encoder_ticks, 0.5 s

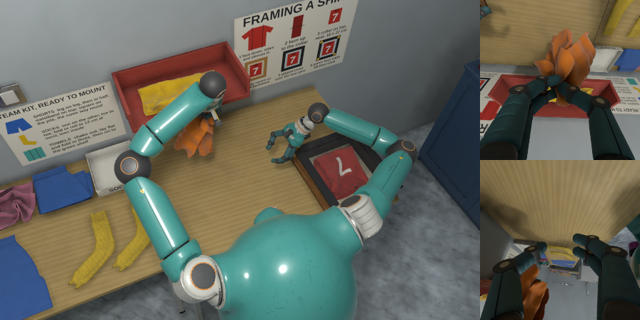R joints 48 73 -35 110 105 -67 -145, 443 -204 224, 13 59 -80, -98 -2 -18, 39, tips 0 -29 146, 12 27 146, -12 28 146. L joints 115 40 -63 84 -92 100 159, 512 26 468, 42 0 -91, -1 100 0, 0, tips 0 4 142, 12 -6 144, -12 -6 144. Torso joints 486. Base. Camera -374 306 1491, 53 -25 -81, -41 -91 1
2599,2884,1650,3296,3241,1289,401,39,0,-29,146,12,27,146,-12,28,146,3361,2506,1326,3008,998,3188,3862,0,0,4,142,12,-6,144,-12,-6,144,486,0,0,2048

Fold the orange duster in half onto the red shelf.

2599,2884,1650,3296,3241,1289,402,39,0,-28,146,12,27,146,-12,27,146,3361,2507,1327,3009,998,3188,3863,0,0,-12,132,12,8,138,-12,8,138,486,0,0,2048
